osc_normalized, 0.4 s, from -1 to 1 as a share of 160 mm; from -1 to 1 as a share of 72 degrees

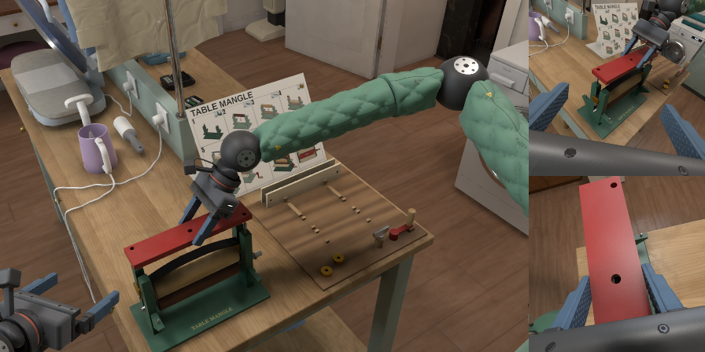R 752 209 251, 4 64 -77, 100 -5 0, 58. L 629 472 364, 53 -76 -37, -82 -58 0, 110. Base. Camera 1 536 1032, 65 -45 -62, -58 -81 -1

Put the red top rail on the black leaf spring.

[-0.003, -0.002, -0.034, 0.000, 0.000, 0.000, 0.13, 0.001, -0.010, 0.003, 0.000, 0.000, 0.000, -1.00, 0.000, 0.000, 0.000]
